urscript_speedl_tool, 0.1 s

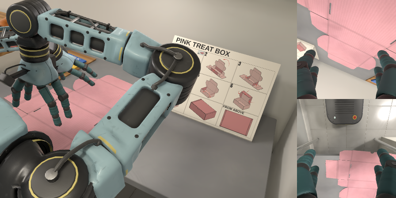R -216 402 542, 0 100 0, -90 0 44, 112, tips 19 -66 131, 19 66 131, -19 66 131, -19 -66 131. L -203 494 849, 40 83 38, -91 32 24, 112, tips 19 66 131, 19 -66 131, -19 -66 131, -19 66 131. Base. Camera 633, 6 54 84, 99 -11 0

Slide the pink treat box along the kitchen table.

speedl(in_tool([0.000, 0.000, 0.000, 0.00, 0.00, 0.00]), a=5) # right
rq_move(0) # right
set_thumb([0.000, 0.000, 0.000]) # right
set_index([0.000, 0.000, 0.000]) # right
set_middle([0.000, 0.000, 0.000]) # right
set_ring([0.000, 0.000, 0.000]) # right
speedl(in_tool([0.103, 0.118, -0.119, -0.37, 0.95, 0.69]), a=5) # left
rq_move(0) # left
set_thumb([0.000, 0.000, 0.000]) # left
set_index([0.000, 0.000, 0.000]) # left
set_middle([0.000, 0.000, 0.000]) # left
set_ring([0.000, 0.000, 0.000]) # left
set_base([0.000, 0.000, 0.00])
